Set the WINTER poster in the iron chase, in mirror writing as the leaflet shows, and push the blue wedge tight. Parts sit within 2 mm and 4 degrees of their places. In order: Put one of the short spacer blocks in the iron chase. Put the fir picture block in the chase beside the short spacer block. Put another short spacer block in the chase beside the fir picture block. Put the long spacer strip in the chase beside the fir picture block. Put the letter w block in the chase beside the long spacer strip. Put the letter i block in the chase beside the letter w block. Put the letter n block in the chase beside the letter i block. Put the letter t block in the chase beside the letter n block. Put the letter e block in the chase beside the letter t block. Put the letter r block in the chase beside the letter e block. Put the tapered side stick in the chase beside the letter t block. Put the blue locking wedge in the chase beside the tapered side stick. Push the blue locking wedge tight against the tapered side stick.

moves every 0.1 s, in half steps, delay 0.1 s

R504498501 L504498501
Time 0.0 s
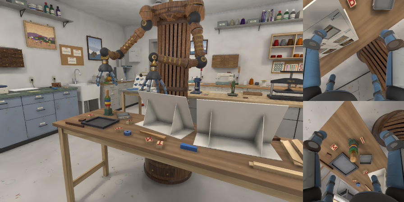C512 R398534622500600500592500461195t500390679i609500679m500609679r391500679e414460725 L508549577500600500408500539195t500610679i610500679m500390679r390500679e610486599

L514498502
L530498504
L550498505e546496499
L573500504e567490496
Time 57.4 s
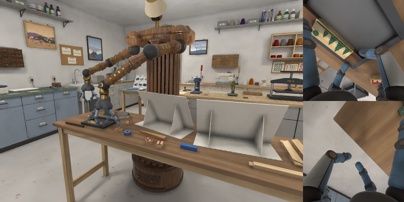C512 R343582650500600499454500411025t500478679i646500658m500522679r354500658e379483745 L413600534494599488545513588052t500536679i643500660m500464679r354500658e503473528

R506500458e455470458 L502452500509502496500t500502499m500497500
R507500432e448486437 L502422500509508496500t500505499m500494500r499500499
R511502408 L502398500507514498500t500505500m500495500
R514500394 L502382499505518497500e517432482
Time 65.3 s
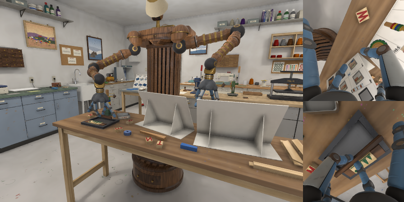C512 R403590554499600501454500411009t500486679i636500666m500514679r364500666e363499648 L600563523495600501572504431062t500541679i643500660m500459679r355500659e669430576

hold
hold
L500498502
hold
L498498501
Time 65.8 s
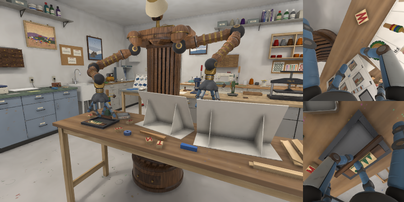C512 R403590554499600501454501411009t500486679i636500666m500514679r364500666e363499648 L601563523496600500572503431062t500541679i643500660m500459679r355500659e669431576

hold
hold
hold
R497530503494502490500
R495556505490502483500
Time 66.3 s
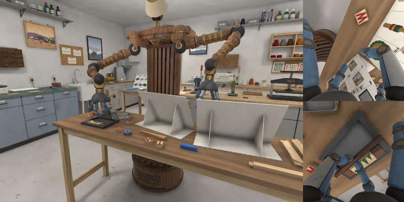C512 R403590554499600501454501411009t500486679i636500666m500514679r364500666e363499648 L601563523496600500572503431062t500541679i643500660m500459679r355500659e669431576

R492542508491500487500
R489512510
R490500508m501497499
R490500508501500502500i501500500
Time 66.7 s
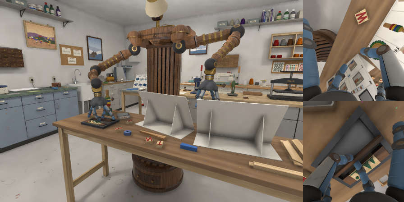C512 R402598555507600496453500412009t500486679i636500666m500514679r364500666e365505655 L601563523496600500572503431062t500541679i643500660m500459679r355500659e669431576

R495506505504500507500m500497498
R501512502505500512500e502492468
R504514499504500509500i503500497
R502512499t500502499i503500498m500498499
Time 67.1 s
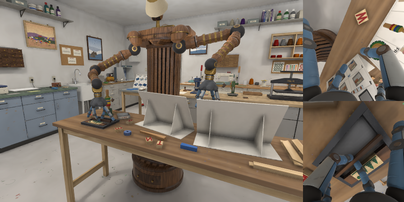C512 R401600556503600499453500412009t500486679i637500665m500514679r364500666e364504652 L601563523496600500572503431062t500541679i643500660m500459679r355500659e669431576

R500508502t500501500i501500499m500499500
Rt500499500i499500501m500501500
Rt500498500i498500502m500502500
Rt500498500m500503500
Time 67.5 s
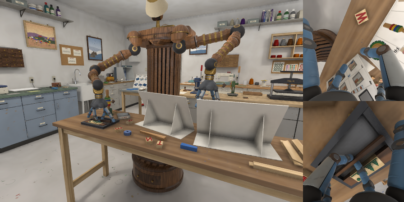C512 R401601555501600499453500412010t500485679i638500664m500514679r364500666e365505651 L601563523496600500572503431062t500541679i643500660m500459679r355500659e669431576

Rt500497500
Rt500496500m500506501
Rt500497500m500508502
Rt500499500m500509502
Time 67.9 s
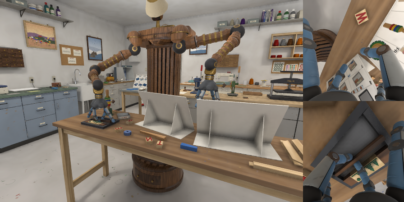C512 R401601555501600499453500412013t500482679i636500666m500514678r364500666e365505651 L601563523496600500572503431062t500541679i643500660m500459679r355500659e669431576

Rm500509503
R500498500m500510503
R500482498m500510504
R506466500501500502500m501510504
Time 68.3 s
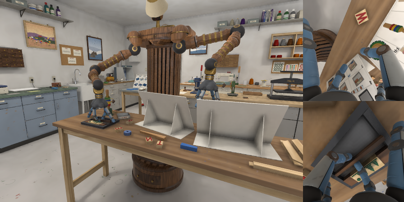C512 R401601556501600499453500412017t500480679i636500666m500517677r364500666e365505651 L601563523496600500572503431062t500541679i643500660m500459679r355500659e669431576

R523474533 L500498502
R537494565i505500496m500498499r496500497e494504540
R526516552i506500495m500495498r493500495e498510531
R506530518i506500495m500494498r493500495e507514506
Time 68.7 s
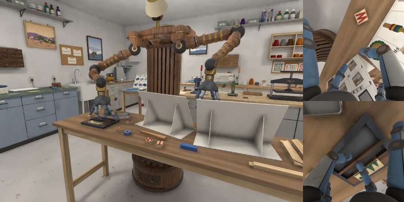C512 R406597562500600500453500412026t500480679i637500665m500526681r364500665e364504655 L601563522496600500572503431062t500541679i643500660m500459679r355500659e669431576

R494524490i505500496r496500496e508508485
R487508476i505500496r498500498
R484500473r498500498
R484498475i502500498
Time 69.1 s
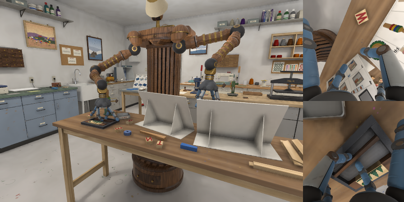C512 R405601561500600500453500411020t500480679i643500660m500520679r359500662e365505654 L601563522496600500572503431062t500541679i643500660m500459679r355500659e669431576

R486498480i502500498
R491498487r495500496
R500498502i503500497
R505498512r497500497
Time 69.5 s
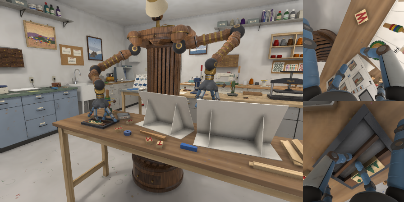C512 R403601557500600500453500412020t500480679i643500660m500520679r357500661e365505650 L601563522496600500572503431062t500541679i643500660m500459679r355500659e669431576

R505500512i504500497
Ri504500496
Ri503500498
hold
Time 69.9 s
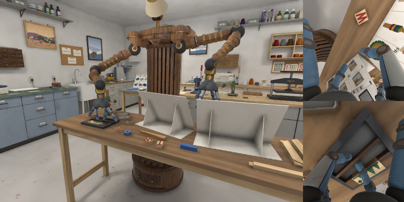C512 R404601558500600500453500412020t500480679i645500658m500520679r354500657e365506652 L601563523496600500572503431062t500541679i643500660m500459679r355500659e669431576

R500494502
R499476504
R500462506e489480501
R508472518e489484510
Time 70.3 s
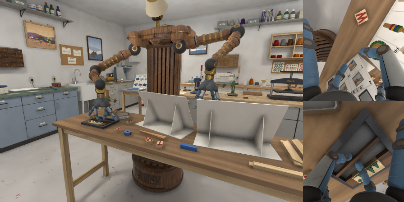C512 R404599558500600500453500412020t500480679i645500659m500520679r354500657e365505652 L601563522496600500572503431062t500541679i643500660m500459679r355500659e669431576

R516490535500498500500
R520498542500498498500
R519502540
R511520523
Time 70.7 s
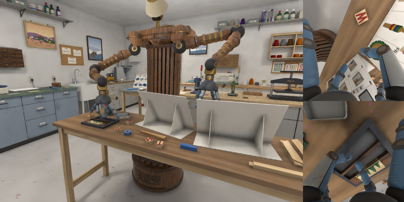C512 R407596564500600500454500411020t500480679i645500659m500520679r354500657e363503657 L601563522496600500572503431062t500541679i643500660m500459679r355500659e669431576

R500536506
R491526485
R483512469t500498501e504498468
R477504461e501492463
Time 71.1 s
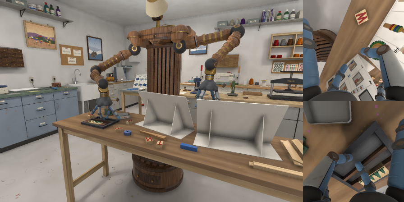C512 R408600566500600500454500411017t500483678i645500659m500520679r354500657e364506657 L601563523496600500572503431062t500541679i643500660m500459679r355500659e669431576

R477498461
R484498473
R491498485
R498498501
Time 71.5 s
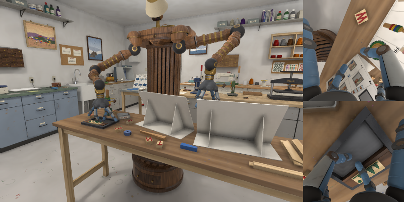C512 R403601557501600501454501411018t500480679i645500659m500518678r354500657e365505651 L601563522496600500572503431062t500541679i643500660m500459679r355500659e669431576

R503500511
R503500511m500503502
Rm500501501
hold
